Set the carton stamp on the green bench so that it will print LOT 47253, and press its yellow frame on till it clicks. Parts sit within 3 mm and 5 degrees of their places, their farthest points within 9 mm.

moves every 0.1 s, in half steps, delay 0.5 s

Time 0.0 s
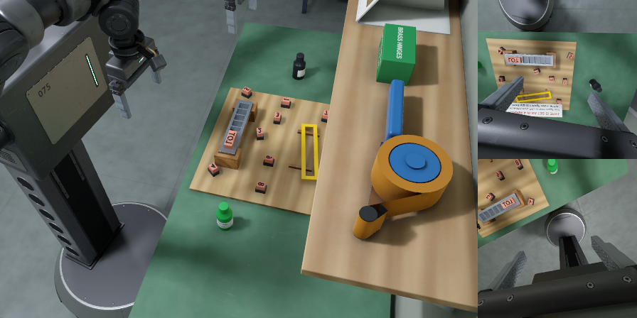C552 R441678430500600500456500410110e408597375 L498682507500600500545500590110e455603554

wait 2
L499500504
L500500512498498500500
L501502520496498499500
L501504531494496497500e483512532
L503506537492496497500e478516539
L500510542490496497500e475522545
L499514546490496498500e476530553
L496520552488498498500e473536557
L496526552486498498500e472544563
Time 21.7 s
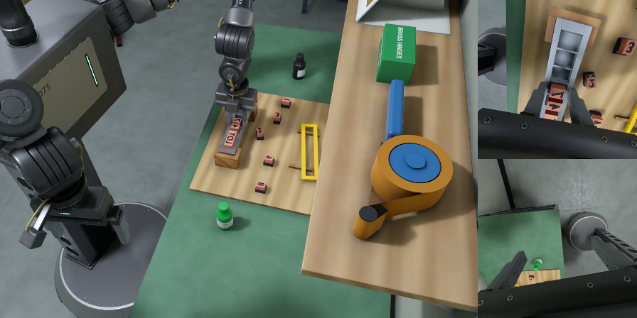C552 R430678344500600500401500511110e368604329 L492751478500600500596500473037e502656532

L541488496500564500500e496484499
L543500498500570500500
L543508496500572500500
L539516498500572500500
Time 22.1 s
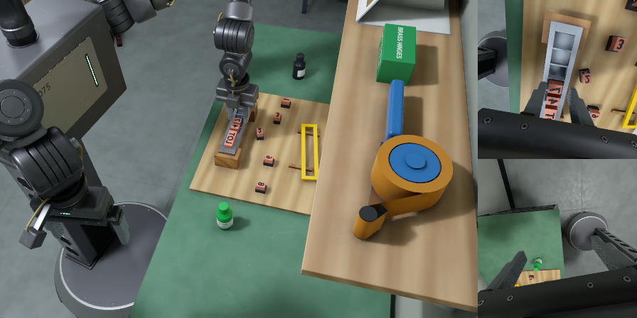C552 R430678344500600500401500511110e368604329 L494746478500600500594500466037e501654533

L533524497500572500500
L525528498500568500500
L518532499500562498500
L512532500500552498500e505512493
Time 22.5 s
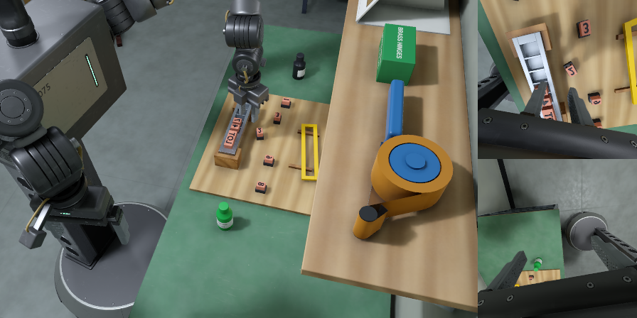C552 R430678344500600500401500511110e368604329 L501744478500600500572500431037e500651533

L506532501500540500500e505510495
L502526500500524500500
L500522500500512500500
L500514500
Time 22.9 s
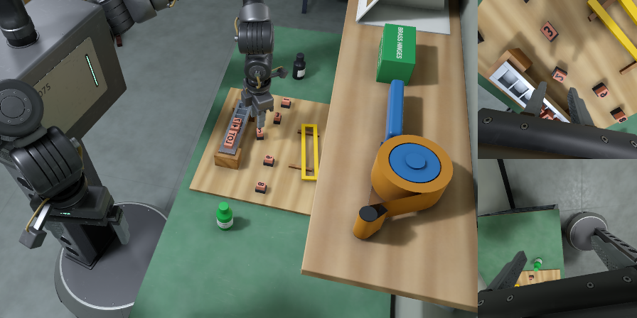C552 R430678344500600500401500511110e368604329 L507749477500600500533500405037e501654532

hold
hold
hold
L498508500
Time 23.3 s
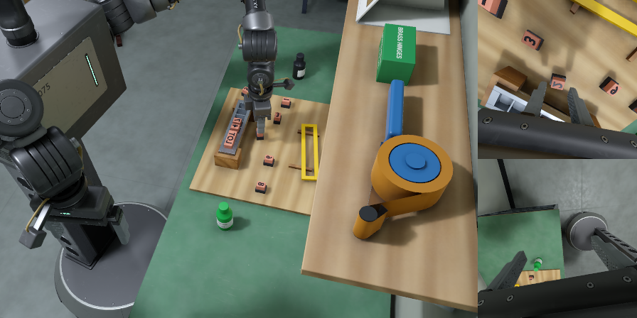C552 R430678344500600500401500511110e368604329 L509755477500600500509500400037e502656530

L500518498
L500524500
L500524500
L500518500
L500512500500500500463
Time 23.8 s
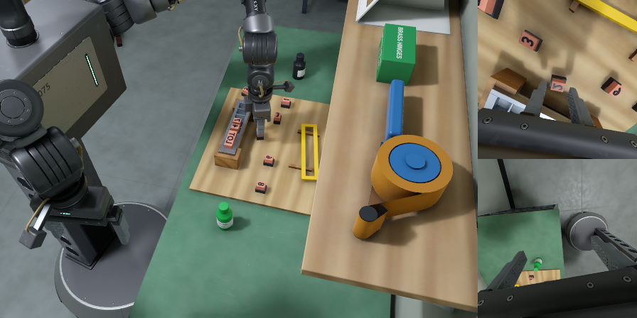C552 R430678344500600500401500511110e368604329 L509756477500600500508500400037e503657530

L498506500
hold
L500500500
L500498500
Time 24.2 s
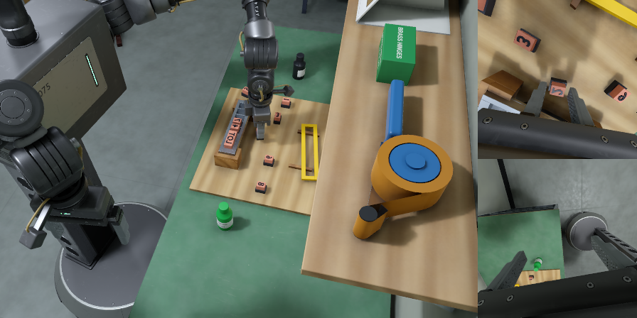C552 R431678344500600500401500511110e368604329 L509761477500600500508500400037e503660529

L500486500
L500472500498496500500
L500454500498482500500
L498444502500466500500
